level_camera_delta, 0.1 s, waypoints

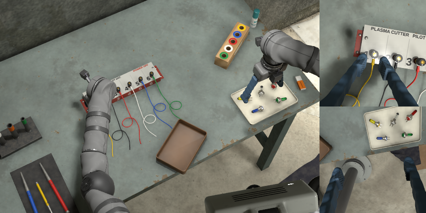R 337 1390 825, 0 100 0, 89 0 45, 124. L -240 1574 876, -18 93 32, 88 1 48, 25. Camera 1624, 0 88 48, 100 0 0

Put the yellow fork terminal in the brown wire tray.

R499500500 L501505498498501498500
